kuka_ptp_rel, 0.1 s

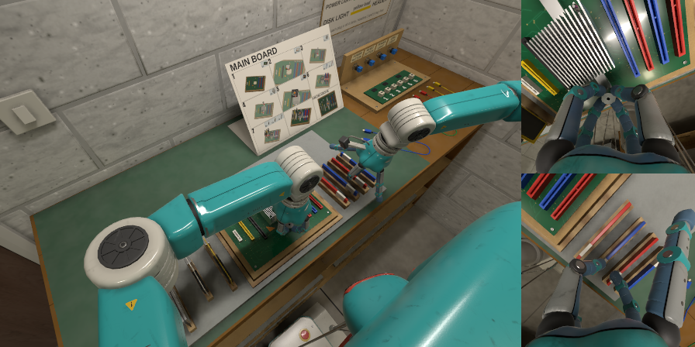R joints 49 81 -54 135 -106 72 -25, 369 -286 959, 24 14 -96, 6 -99 -13, 13, tips 0 -14 123, 95 0 110, 0 13 123, -90 0 114. L joints 86 13 -78 91 -96 85 21, 361 -57 939, 0 0 -100, 29 -96 0, 14, tips 0 14 122, 14 0 123, 0 -13 123, -14 0 123. Torso joints 478. Base. Camera 158 162 1521, 51 -35 -79, -58 -81 -2

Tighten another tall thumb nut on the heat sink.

R: GRIP(13.0)
L: PTP_REL {A1 0.37, A2 0.04, A3 -0.40, A4 -0.10, A5 0.42, A6 -0.39, A7 -12.71}
L: GRIP(0.0)
